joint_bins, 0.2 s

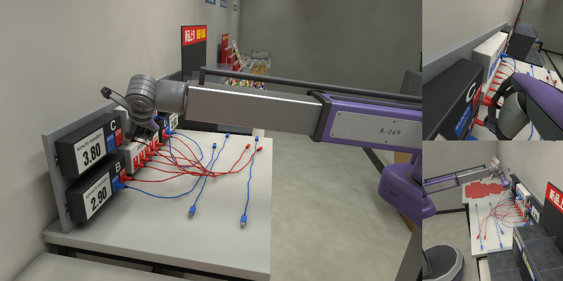R joints 13 96 272 -39 -81 112, 832 -298 1021, 42 -14 -90, -41 -91 -5, 0, tips 17 36 104, 19 58 104, 7 33 73, -8 29 67, -17 31 59. Torso joints 618. Base. Camera 758 489 1354, -19 -90 -39, -98 20 2

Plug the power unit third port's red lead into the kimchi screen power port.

128 128 131 128 128 128 0 128 128 128 128 128 128 128 128 128 128 128 127 128 128 128 128 128 128 128
